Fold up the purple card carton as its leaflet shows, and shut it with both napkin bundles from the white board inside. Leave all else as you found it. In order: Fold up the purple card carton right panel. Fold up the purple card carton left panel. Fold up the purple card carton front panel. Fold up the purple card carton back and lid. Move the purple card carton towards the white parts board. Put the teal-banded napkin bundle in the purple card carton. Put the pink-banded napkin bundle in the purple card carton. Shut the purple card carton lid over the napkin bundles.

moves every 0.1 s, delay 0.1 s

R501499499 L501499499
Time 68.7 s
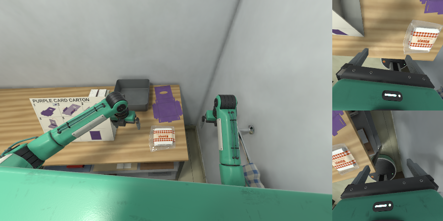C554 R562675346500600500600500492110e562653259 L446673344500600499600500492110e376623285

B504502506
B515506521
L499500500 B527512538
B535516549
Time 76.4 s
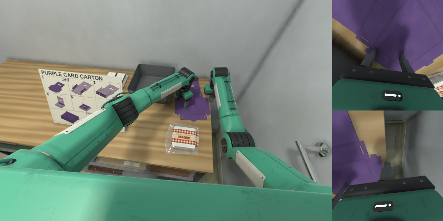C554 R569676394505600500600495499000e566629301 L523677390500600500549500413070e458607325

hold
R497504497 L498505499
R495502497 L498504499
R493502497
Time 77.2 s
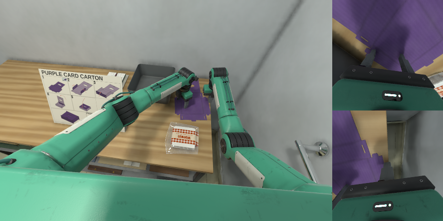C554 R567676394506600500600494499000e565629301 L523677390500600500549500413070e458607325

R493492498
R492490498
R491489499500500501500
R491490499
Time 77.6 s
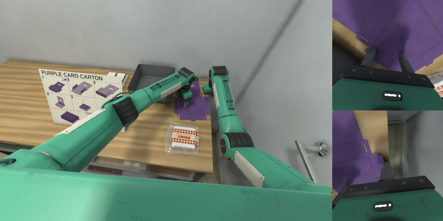C554 R566673394506600500600494498000e564629301 L523677390500600500549500413070e457607325

R491490499
R494493499
R499496499
R501498499
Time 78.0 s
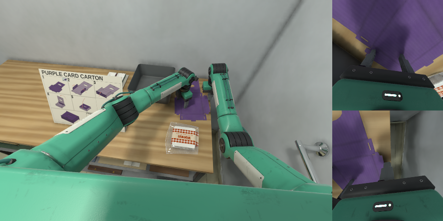C554 R565670394506600500600494498000e564628301 L523677390500600500549500413070e458607325

hold
hold
hold
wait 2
R500500499
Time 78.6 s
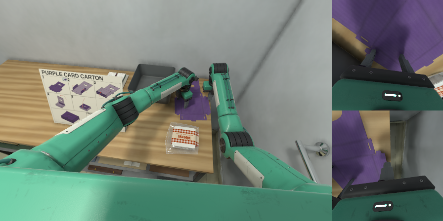C554 R565669394505600500600495498000e564628301 L523677390500600500549500413070e458607325

hold
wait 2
R496501500500500507526
R493504499500500515500
R494508499501500516500
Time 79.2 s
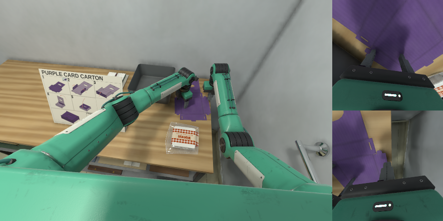C554 R564670394495600500600505498021e564628301 L523677390500600500549500413070e458607325

R497512499501500513500
R497511500500500507500
R495507500
R492500500
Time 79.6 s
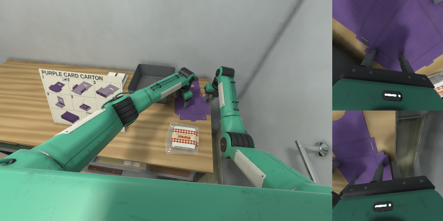C554 R563675394483598500598517498026e565629301 L523677390500600500549500413070e458607325

R492494499
R491488500500500498500
R489487500500500496500
R485488499500500495500
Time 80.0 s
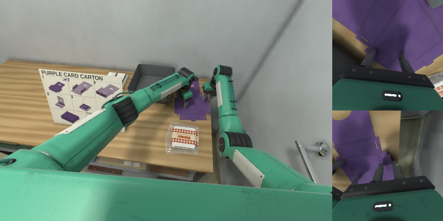C554 R560672394485599500599515498027e563629301 L523677390500600500549500413070e457607325

R485492498500500494500
R489501494500500493500
R493511489500500493500
R496516486500500494500
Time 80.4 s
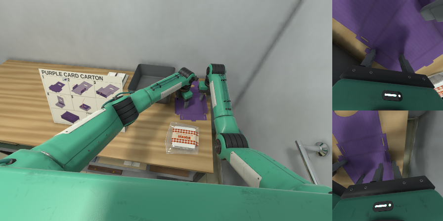C554 R555670392495600501600505498026e560629300 L523677390500600500549500413070e458607325

R499517486499500496500
R500510492500500498500
R500503497500500499500
hold
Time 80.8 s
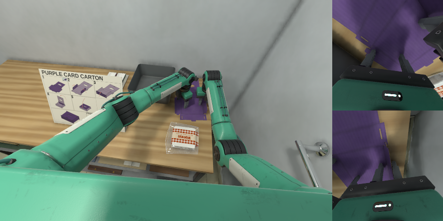C554 R555676388500600500600500498026e559634296 L523677390500600500549500413070e458607325

hold
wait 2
R499499500
hold
hold
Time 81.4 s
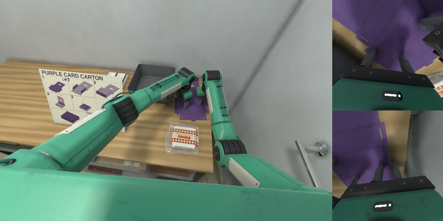C554 R554676388500600500600500498026e559634296 L523677390500600500549500413070e458607325

hold
R500500500500500500474
hold
hold
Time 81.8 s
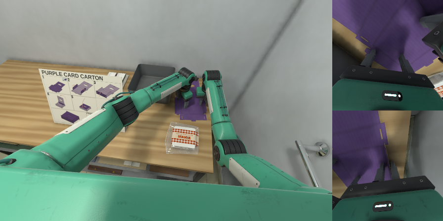C554 R554676388500600500600500498007e559634296 L523677390500600500549500413070e458607325

hold
L500500498
L500493498
L500490498
L499492499
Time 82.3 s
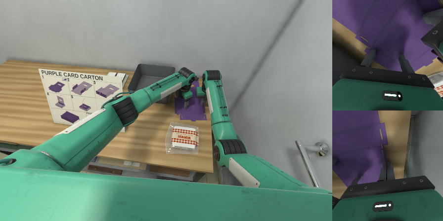C554 R554676388500600500600500498001e559633295 L523676389500600500549500413070e457607325

hold
hold
hold
R502499501 L498497483
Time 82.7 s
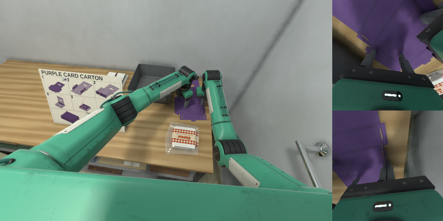C554 R554676388500600500600500498001e559633295 L523674389500600500549500413070e456606325

R504499503 L496496466
R505499505 L492497459500501500500
R505499505 L488496462
R504498503497500500500 L480496468
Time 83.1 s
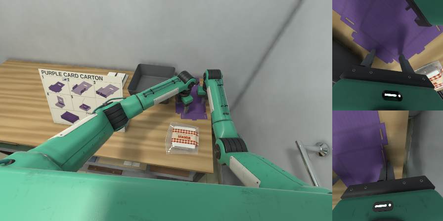C554 R556676390500600500600500498001e560632297 L521673376500600501548501412070e447613323

R501496500493500500500 L474497474e466510494
R500493500487500500500 L481500484e478505497
R499491501483500500500 L494502492
R499491502482500500500 L502503497
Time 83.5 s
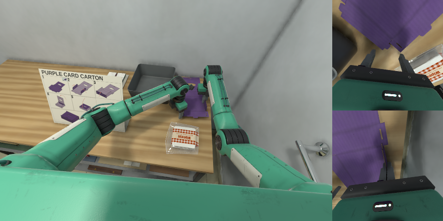C554 R557674391500599486600500498001e560626303 L514672368500600501548500412070e434618320

R499491502482500501500 L503502499
R499494501488500501500 L505498500
L507493501
R500499499 L507489501
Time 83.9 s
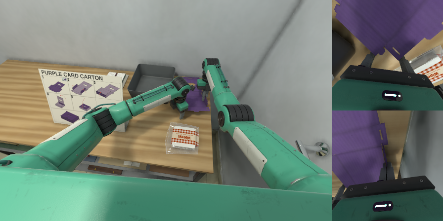C554 R557671392499594465600500498001e560607317 L515672367500600500548500412070e435618320

L506488502
L507487503
R498500499 L508486505
R498502498506500500500 L508490507
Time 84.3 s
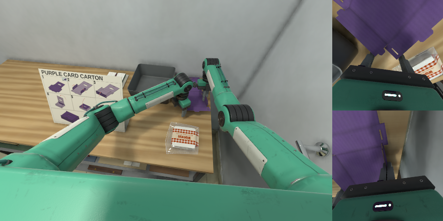C554 R557671392499594466600500499001e560607317 L518668369500600500548500413070e437616322

R499506497513500499500 L507497509
R500508497516500499500 L507504507
R500508497517500500500 L508509506
R500507497516500500500 L508513503499499500500
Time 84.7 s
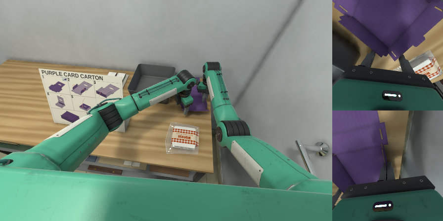C554 R557674391500599486600500498001e560624305 L521668372500600500548500412070e443614323

R500506498514500500500 L507514500496500500500
R499504498509500500500 L504510499
hold
hold
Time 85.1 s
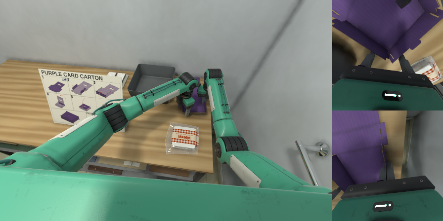C554 R557676391500600501600500498001e560632298 L523672372499600496548496412070e446614322

hold
L506507499
L512513498
L510512499
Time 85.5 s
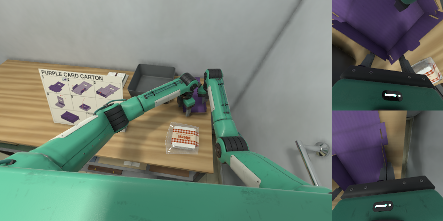C554 R557676391500600500600500498001e560632298 L526675372500600496547496412070e449615322

L504504503500499500500
L502502506
L502501507
L501500508
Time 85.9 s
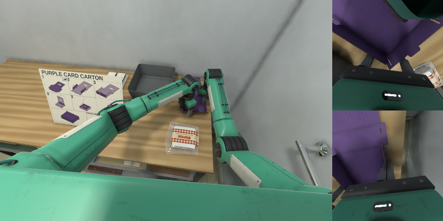C554 R557676391500600500600500498001e560631298 L526676373499600495548496413070e451614322

L499499509
L497499511
L496499511
L498499509
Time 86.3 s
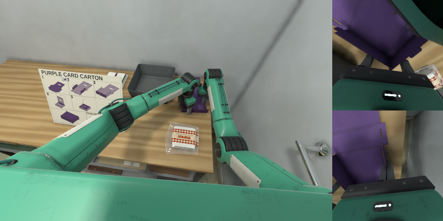C554 R557676391500600500600500498001e560632298 L525676377500600495548496413070e452612322

L500499507
L501499506
L500498505
L496495495
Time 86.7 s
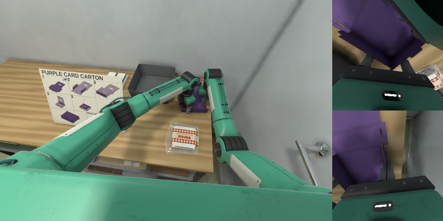C554 R557676391500600500600500498001e560631298 L526676379500600495547496412071e454611323

L492488485
L491472485
L491459493e484490509
L494469499
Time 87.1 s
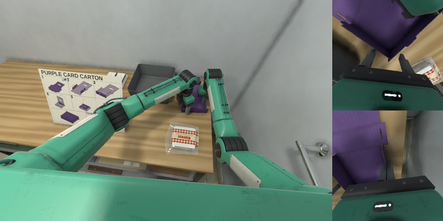C554 R557676390500600500600500498001e560632297 L523668375500600496548497412070e448613323

hold
hold
L500499499
R500498497 L498496501500499499460
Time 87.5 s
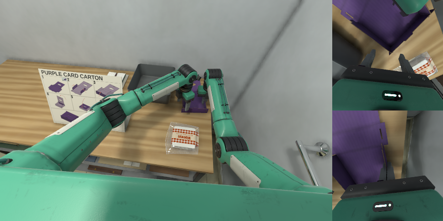C554 R557676390500600500600500498001e560632297 L522663375500600496548496412070e445610325

R498489488500503504500 L493483512499496495460
R495480479501506509500 L487469523498492491460
R492478472501507512500 L485463527498490489460
R490480468501507512500 L487466525497489489474
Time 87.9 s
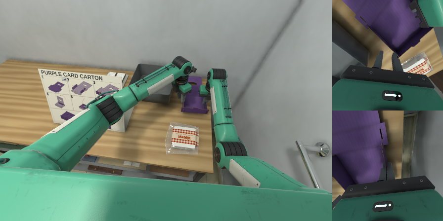C554 R555670384491600501599509493001e559635293 L518655382509599494555490417015e442608326

R489482466501507512500 L493474523495489490500
R489483465502506512500 L499481521493490490500
R489484463502506512500 L504487519492490491500
R488485462502507511500 L506490517491490492500
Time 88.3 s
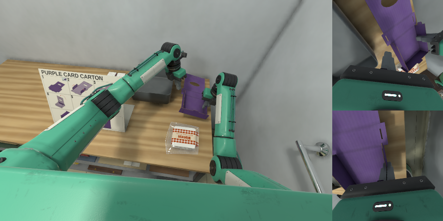C554 R551663370474596506595526484001e555642282 L516645392525596488564474428000e441604329

R487485461502507511500e503516469 L507490515491490492500
R487485463502506511500e516516468 L507490513492490492500
R493491476501504507500e513509480 L505493508496494495500
R497496491500501503500 L502497502499498498500
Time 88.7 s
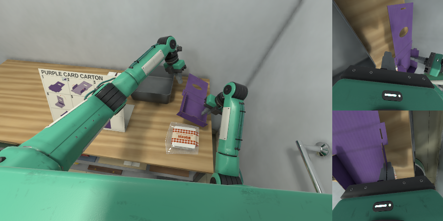C554 R546657355461591512588541476001e554650268 L519641399538591481570458442000e447598331

hold
hold
hold
hold
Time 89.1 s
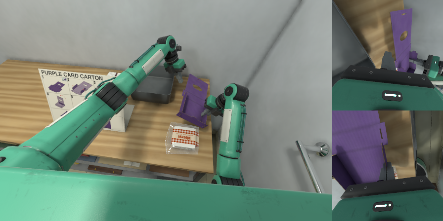C554 R546657354460591512587542476001e555650266 L520641399539590481570458442000e448597331

hold
hold
hold
L506516496499497501500
L513531493497494501500
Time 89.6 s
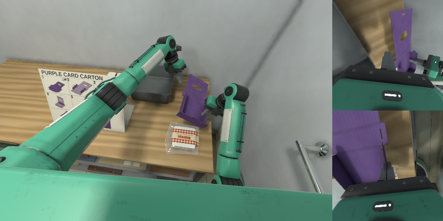C554 R546657354460591512587542476001e555650266 L519641399539590481570458442000e448597332

L516536492497492502500
L515526494497491502500
R500499498 L515500492495488502500
L514474488494485503500
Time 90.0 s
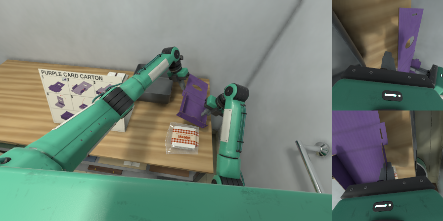C554 R546657354460591512587542476001e555650266 L525654397538590481577457452000e454601329

L511464482493484504500
R499499499 L507469476494485503500e489507499
L503476473496491501500
L501482473498497500500
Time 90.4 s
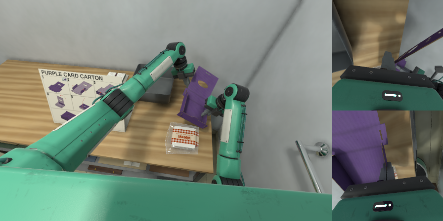C554 R546657354460591512587542476001e555650266 L530643391538591481587458475000e452603328

L499488476
L498492479
L496495482
L496496484
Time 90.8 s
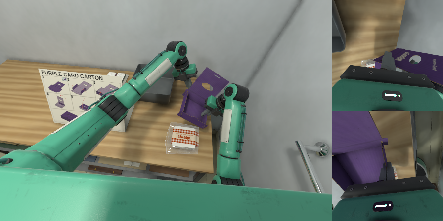C554 R546657354460591512587542476001e555650266 L531637381539590481588458478000e446608326

L496498486
L496498490
L494491501
L490482514
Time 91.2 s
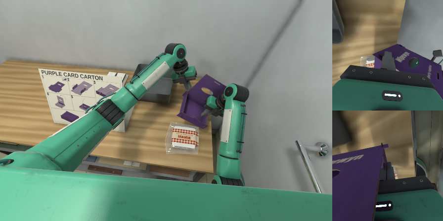C554 R546657354460591512588542477001e555650266 L529636375539590481588458478000e443612324

L486470518
L484465514
L488475507
L495490501
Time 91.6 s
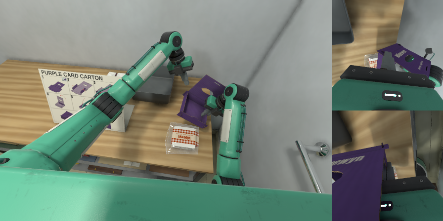C554 R546657354460591512587542476001e555650266 L523624382539590481588458478000e442604329

hold
hold
hold
hold
Le494492505
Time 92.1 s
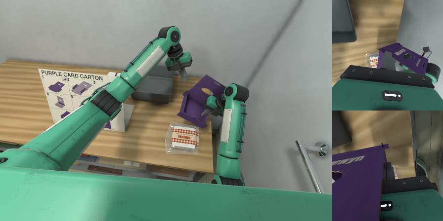C554 R546657354460591512587542476001e555650266 L523623382539590481588458478000e442604329

L500499499e485481510
Le480473513
L499498499e480470513
Le482470512
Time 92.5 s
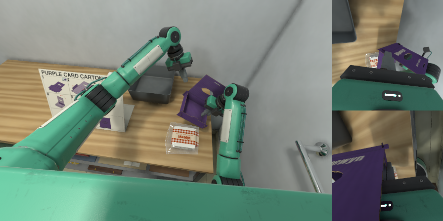C554 R546657354460591512587542476001e555650266 L523624382538590481588458478000e436598332

Le485467512
L500498499e487465510
L500498499e490464509
Le494465508
